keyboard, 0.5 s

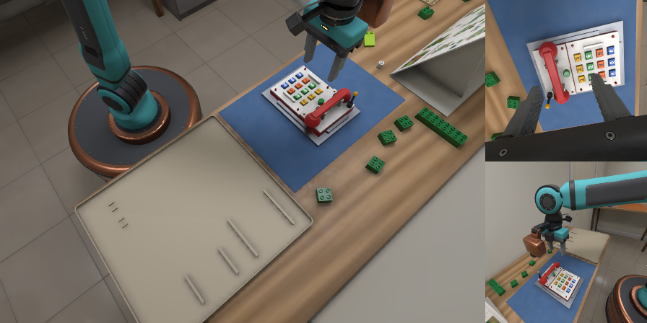R 152 450 434, 0 100 0, -64 0 77, 60. Camera 646, -3 91 42, 100 3 0

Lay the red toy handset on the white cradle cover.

> a9
